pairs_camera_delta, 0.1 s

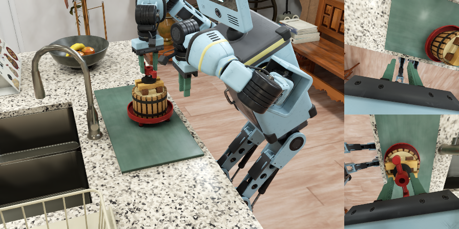R -90 -177 1426, 1 85 52, -88 25 -40, 43. L 42 -83 1273, 1 85 53, -35 -49 80, 32. Base. Camera 814, 0 -86 -52

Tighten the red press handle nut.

R: position x=-1 y=-1 z=-2 rotation rx=+0.0 ry=-0.1 rz=-0.1 grip=+5 | L: position x=+0 y=+0 z=+0 | base forward=+0 left=+0 turn_left=+0.0
